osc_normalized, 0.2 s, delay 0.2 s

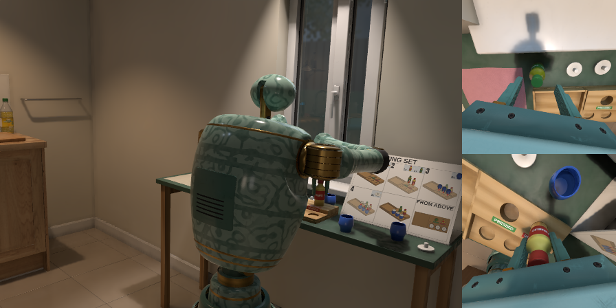R 520 -3 873, -1 1 -100, 70 -71 -1, 41. L 645 320 921, 0 1 -100, -26 -96 -1, 65. Base. Camera -964 -848 1314, 72 67 -17, 68 -73 3

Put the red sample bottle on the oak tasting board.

[-0.003, -0.002, -0.027, 0.000, 0.000, 0.000, 0.38, 0.000, 0.000, 0.000, 0.000, 0.000, 0.000, -0.18, 0.000, 0.000, 0.000]
